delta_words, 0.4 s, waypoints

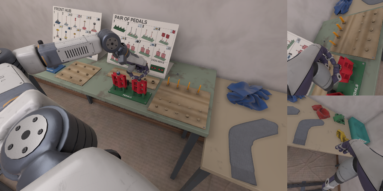R 575 279 -151, 0 100 0, 74 0 68, 96, tips 15 -12 123, 21 106 124, 4 106 125, -13 107 122, -28 104 102. L -22 421 522, 0 100 0, -93 0 -37, 1, tips 20 -36 106, 18 -59 109, 6 -45 63, -10 -43 56, -22 -42 51. Base. Head 47 46. Camera 534, 0 72 70, 100 0 0

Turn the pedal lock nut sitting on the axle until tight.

R right 0t500500500 L right 1 down 1 cw 3 close 1t501472478i508531471m500500500r500500500l500500500 B500500500
